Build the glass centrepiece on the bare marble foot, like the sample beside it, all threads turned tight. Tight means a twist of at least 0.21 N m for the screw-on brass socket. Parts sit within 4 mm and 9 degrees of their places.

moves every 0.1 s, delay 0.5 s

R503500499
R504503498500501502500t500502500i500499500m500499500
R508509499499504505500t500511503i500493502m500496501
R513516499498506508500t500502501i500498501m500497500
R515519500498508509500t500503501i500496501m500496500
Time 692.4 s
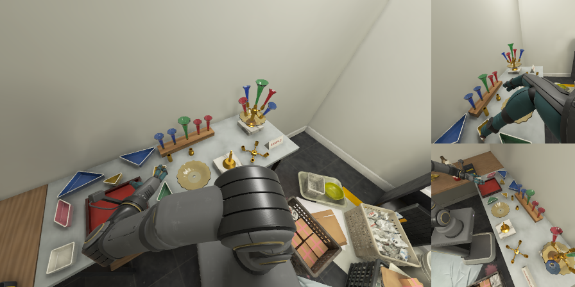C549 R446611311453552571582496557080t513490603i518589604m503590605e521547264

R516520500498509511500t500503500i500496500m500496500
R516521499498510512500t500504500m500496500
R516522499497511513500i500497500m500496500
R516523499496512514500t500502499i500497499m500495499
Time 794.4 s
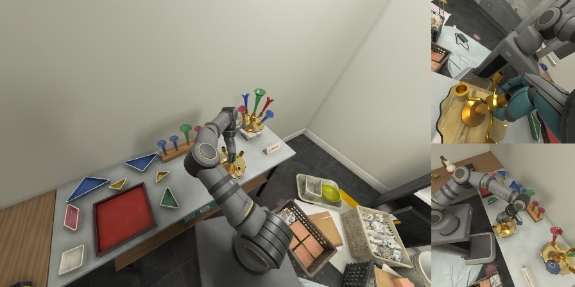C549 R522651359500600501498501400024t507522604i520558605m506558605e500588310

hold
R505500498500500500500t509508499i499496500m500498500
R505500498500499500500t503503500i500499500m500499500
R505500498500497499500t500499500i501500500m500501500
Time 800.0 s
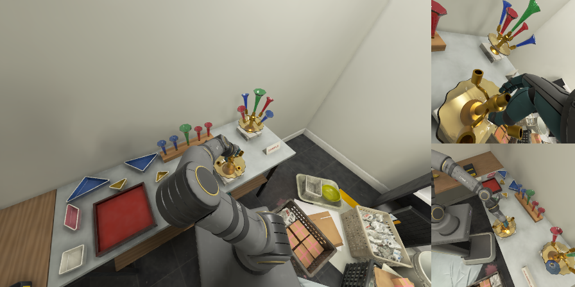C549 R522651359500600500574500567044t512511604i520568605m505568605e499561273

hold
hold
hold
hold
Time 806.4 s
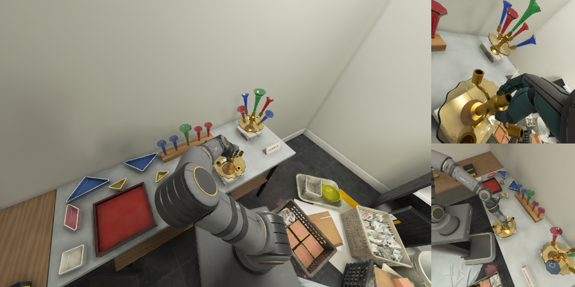C549 R522651359500600500574500567026t503520603i522557605m506560605e498561273

hold
Rt502500500
hold
hold
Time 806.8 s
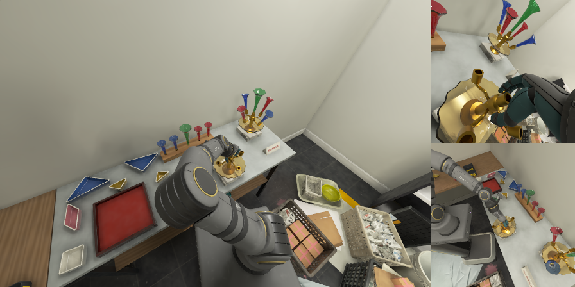C549 R522651359500600500574500567044t509511604i521567605m506568605e498561273

hold
hold
hold
hold
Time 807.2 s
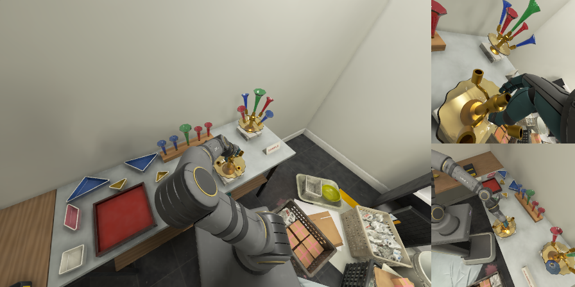C549 R522651359500600500574500567044t512511604i520567605m505568605e498561273

hold
hold
hold
hold
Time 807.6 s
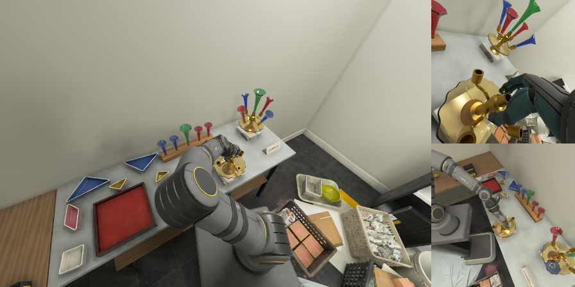C549 R522651359500600500574500567044t512511604i520567605m505568605e498561273

hold
Rt500506500i500495500m500495500
Rt500511500i500489500m500489500
Rt500512500i500489500m500489500
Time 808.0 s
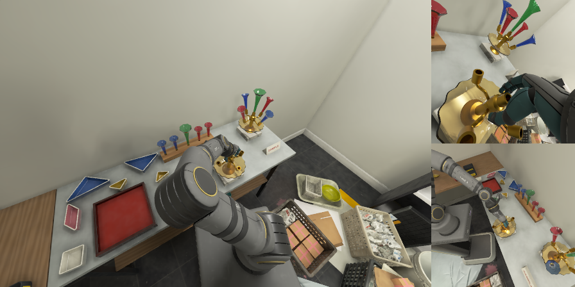C549 R522651359500600500574500567044t512511604i520567605m505568605e498561273

Rt500511500i500490500m500489500
Rt501501500i500501500m500501500
Rt501505498i499499499m500500499
Rt501510497i499497499m500498498
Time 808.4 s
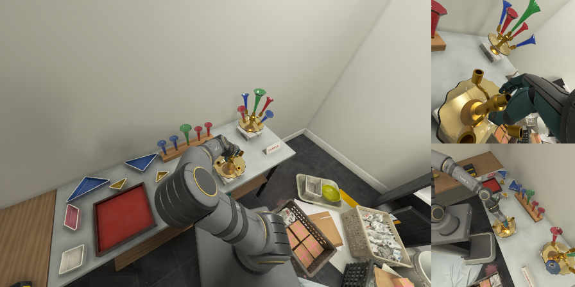C549 R522651359500600500574500567039t512513604i520565605m505566605e498561273

hold
Rt501511498i500494499m500495499
Rt501510498
Ri499494499
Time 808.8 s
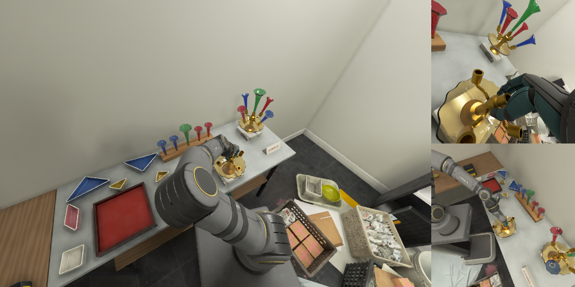C549 R522651359500600500574500567027t513519605i520559605m505559605e498561273

hold
Ri499495499
hold
hold
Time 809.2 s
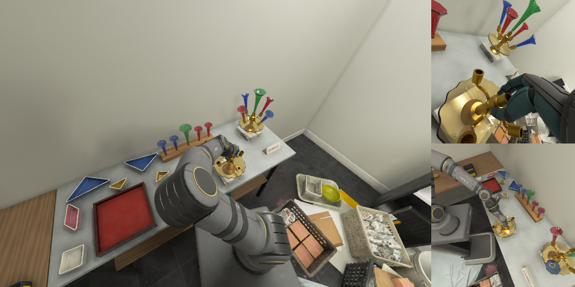C549 R522651359500600500574500567025t513521604i520558605m505558605e498561273

R503499500500499500500t500505499i500498499m500498499
R503499500500497500500t499500500i499500500m500499500
R503499500500496500500t500499500i500501500m500501500
R503499500500494501500t500499500i500502500m500502500
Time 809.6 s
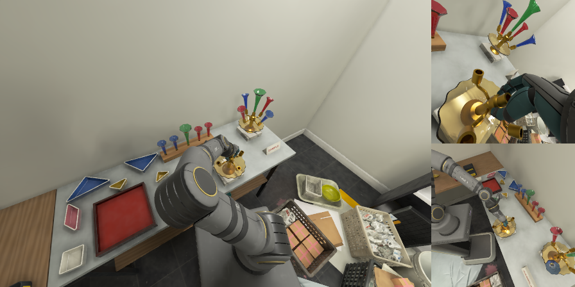C549 R522651359500600500574500567025t513520604i520558605m505558605e498561273

R503499500500485501500t500498500i500502500m500503500
R503499500500475500500t500497500i500503500m500503500
R503499500500468500500t500495500i500505500m500505500
R503499501500468500500m500505500
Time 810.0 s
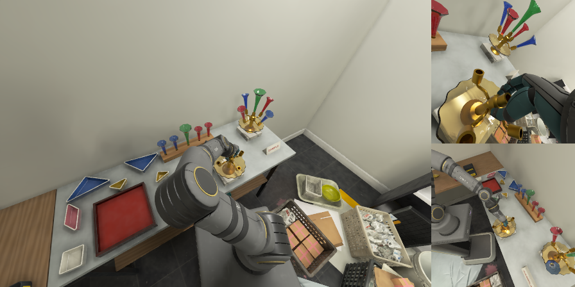C549 R522651359501600500573500568027t512519604i520559605m505558605e498561273

R503499501501478501500i500503500
R503499501501489500500
hold
Rt500504500i500497500m500497500
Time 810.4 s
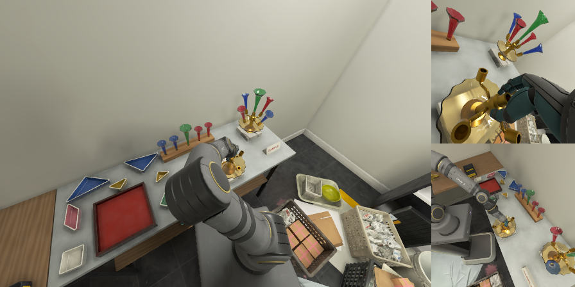C549 R522651359500600499558500582032t513517604i520561605m505561605e503557273

Rt500510500i500492500m500492500
Rt500512500i500488500m500488500
Rt500502500i500499500m500499500
Rt501510497i499497499m500497498
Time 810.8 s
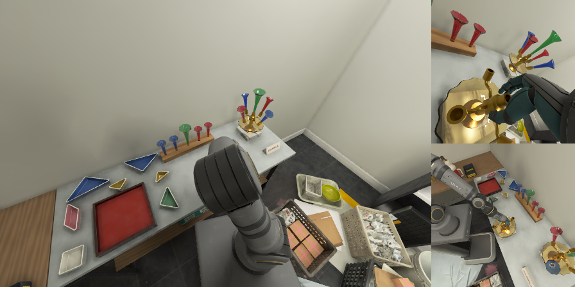C549 R522651359500600500536500593039t513513604i520565605m505566605e514550275

Rt502521493i499493497m500493496
Rt503527490i498488497m499489496
R504499501500498500500i499489497
R504498501500497500500t503526490i498487496m499488496
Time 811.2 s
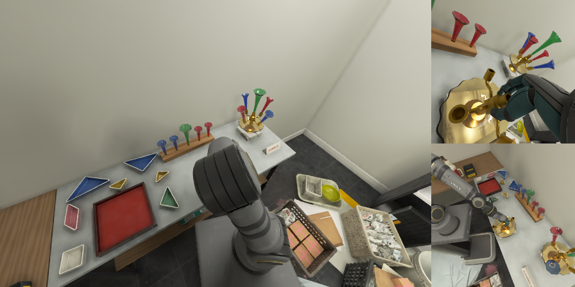C549 R522651359500600500536500593026t513520605i520558606m505559606e514550275

hold
R504499501500501500500
R504499501500515500500
R504500501500530500500
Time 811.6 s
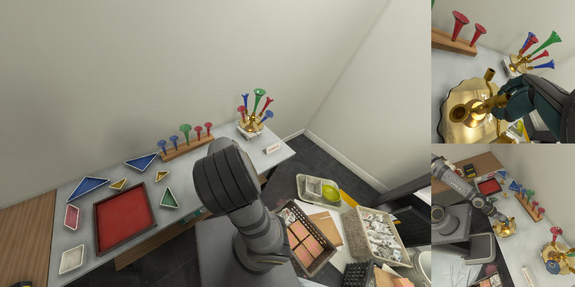C549 R522651359500600500536500593023t513522604i520558605m505558604e514550275

R504500501500541500500
R504501500500543500500
R504501500501532500500
Rt511526490i498489497m500489496
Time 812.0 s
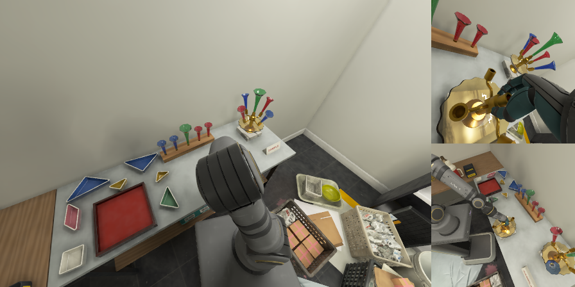C549 R522651359500600500534500594023t513522604i519558605m504557604e515550275

hold
Rt516526491m500488496
hold
Rt513520494i498493498m499491497
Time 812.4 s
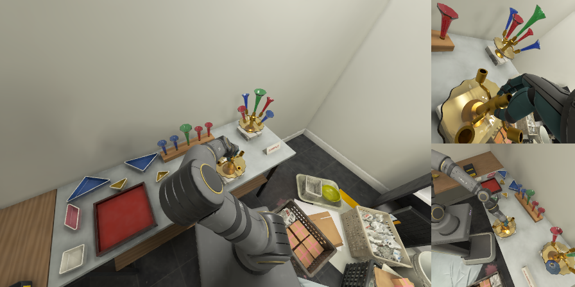C549 R522651360500600499572500570021t505522603i520556604m505558604e501559274

R505500499499498501500t504507499i499497499m499497499
R505500499499495501500t499500500i500501500m499500500
R505499499t500499500i500501500m500501500
R504498499500498500500t500499500i500502500m500502500
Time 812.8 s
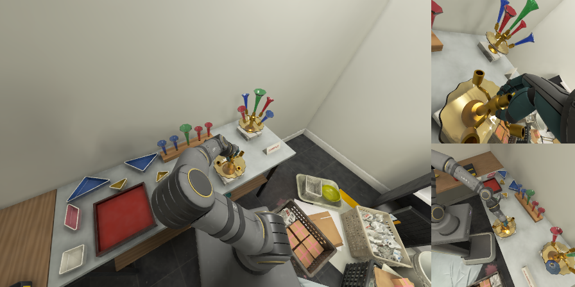C549 R522651360501600500577499564021t504523603i521555604m506558604e497563273

Rt500498500i500502500m500503500
Rt501494500i500506500m500506500
Rt505489500i499511500m500509500
Rt507492501m500506501
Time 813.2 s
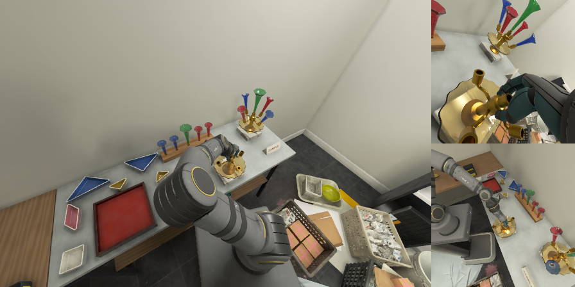C549 R522651359500600499575500567024t503521603i521556604m505558605e498562274

Rt507496501i499505501
R503498501
R503490500t503500500
R503481500i500499500
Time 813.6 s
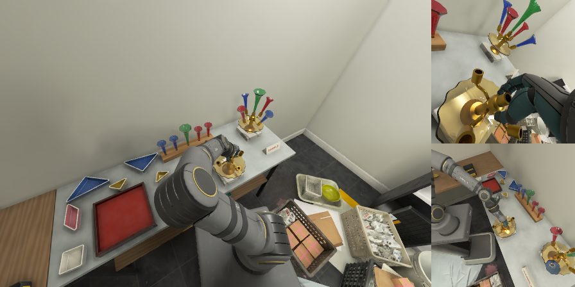C549 R522651359500600499574500567032t504517603i521561605m505563605e498561273

R502473500t501500500
R502469500
R502469500
R503471500
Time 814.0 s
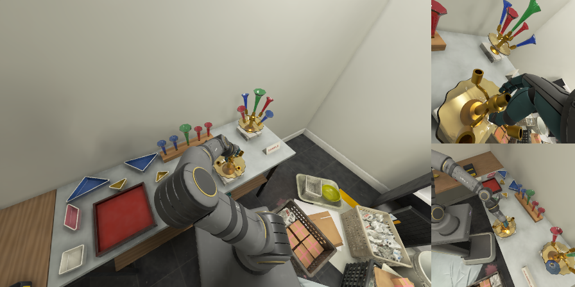C549 R522651359500600499574500567044t511511604i520568606m505568606e498561273

R503480500
hold
hold
hold
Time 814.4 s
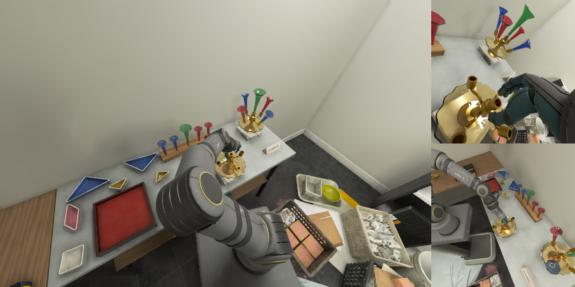C549 R522642359500600499574501567044t512511604i520567605m505568606e500559270

hold
hold
hold
Ri500501500
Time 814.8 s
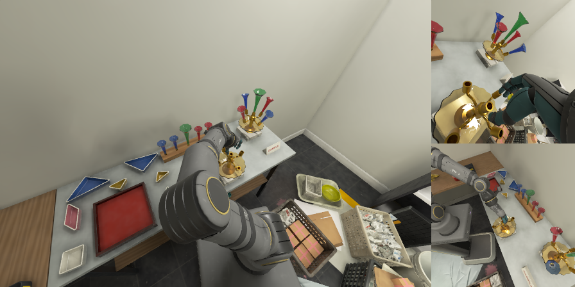C549 R522636359500600499574501567044t512511604i520567605m505568606e503557267

Rt500495501i498507501m500491496
Rt500487501i496514501m499477483
Rt500482500i495518499m499472468
Rt501484498i495514497m500480464
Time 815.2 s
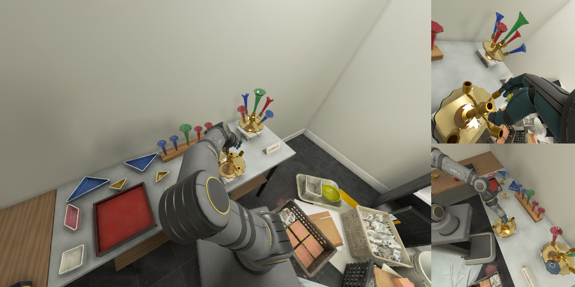C549 R522636359500600499574500567044t512511604i520567605m505568606e503557267

Rm501491474
Ri498503499
Rt500498499m501499495
hold
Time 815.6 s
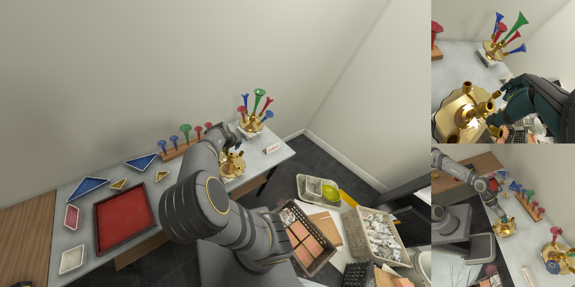C549 R522636359500600499574500567049t512503606i518578607m504551595e503557267

Rm500500499
hold
hold
hold
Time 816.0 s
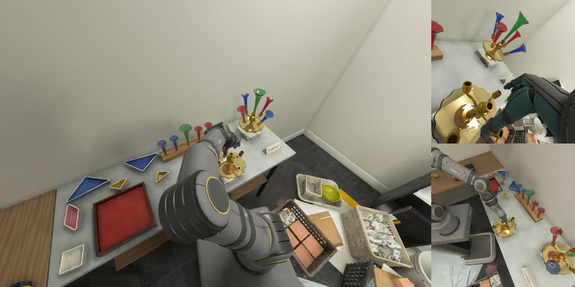C549 R522636359500600499574500567059t513490603i513587605m505537564e503557267

hold
hold
hold
hold
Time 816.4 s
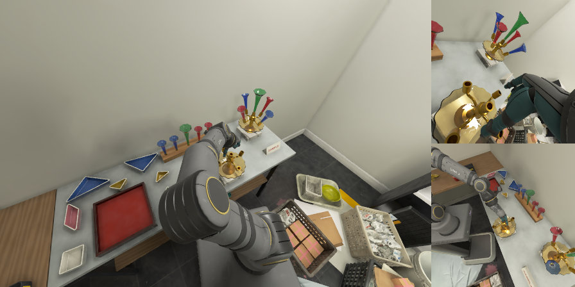C549 R522636359500600499574500567060t513490603i513589604m505537562e503557267

hold
hold
hold
hold
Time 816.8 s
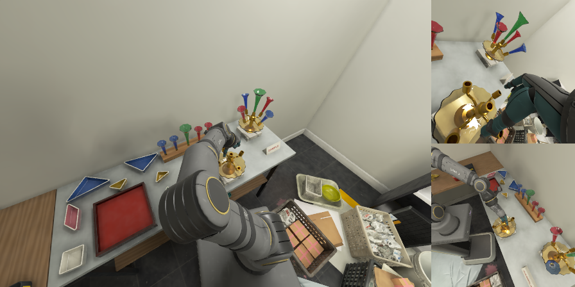C549 R522636359500600499574500567060t513490603i513589604m505537562e503557267

R501499500t500502501i500498501
R494501503502500502500
R486504506504499503500t500505502
R479507509506499505500t500506502i500498501
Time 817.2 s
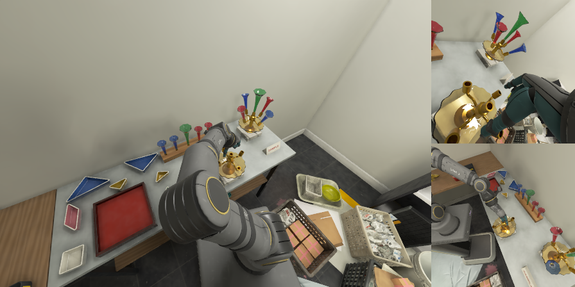C549 R522636359500600499574500567060t513490603i513589604m505537562e503557267

R474509510507498506500t500515502i500490502m500500498
R471509511508499507500t500504500i500495501m500500501
R468509512508498507500t500501499i499497500m500500501
R466510513508498508500t500498499m500500501
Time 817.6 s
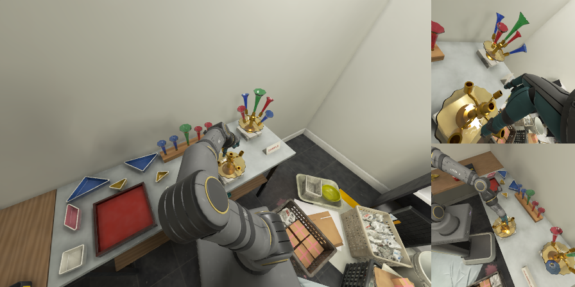C549 R520637360499600500574501567058t513491604i513587605m505537562e502557267

R465511514509498509500t500502499i500500498
R464511514509498509500t500504500i500497499
R463511515510498509500t500504500
R461511515510498509500t500504500i500500499
